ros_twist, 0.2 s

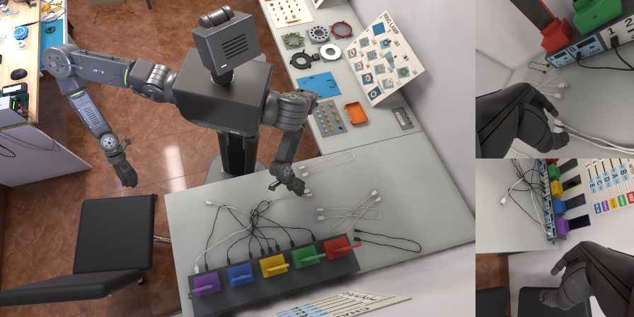R 336 -341 1039, 39 -18 -90, 42 91 1, 15, tips 13 20 105, 13 59 105, 6 37 62, -8 34 55, -18 33 50. L 156 335 893, -10 3 -100, -29 -96 0, 16, tips 12 -19 104, 12 -59 105, 5 -36 63, -8 -34 55, -18 -33 50. Base. Camera 537 181 2103, -36 -11 -93, -26 97 -1

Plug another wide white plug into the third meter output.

right_twist: {linear: {x: 0.000, y: -0.002, z: -0.001}, angular: {x: 0.00, y: 0.00, z: 0.00}}
right_gripper: {position: 0.015}
right_thumb: {thumb_x: 0.000, thumb_y: 0.000, thumb_z: 0.000}
right_index: {index_x: 0.000, index_y: 0.000, index_z: 0.000}
right_middle: {middle_x: 0.000, middle_y: 0.000, middle_z: 0.000}
right_ring: {ring_x: 0.000, ring_y: 0.000, ring_z: 0.000}
right_little: {little_x: 0.000, little_y: 0.000, little_z: 0.000}
left_twist: {linear: {x: -0.042, y: 0.061, z: -0.003}, angular: {x: 0.28, y: 0.62, z: -0.75}}
left_gripper: {position: 0.015}
left_thumb: {thumb_x: 0.000, thumb_y: 0.000, thumb_z: 0.000}
left_index: {index_x: 0.000, index_y: 0.000, index_z: 0.000}
left_middle: {middle_x: 0.000, middle_y: 0.000, middle_z: 0.000}
left_ring: {ring_x: 0.000, ring_y: 0.000, ring_z: 0.000}
left_little: {little_x: 0.000, little_y: 0.000, little_z: 0.000}
cmd_vel: {linear: {x: 0.000, y: 0.000}, angular: {z: 0.00}}
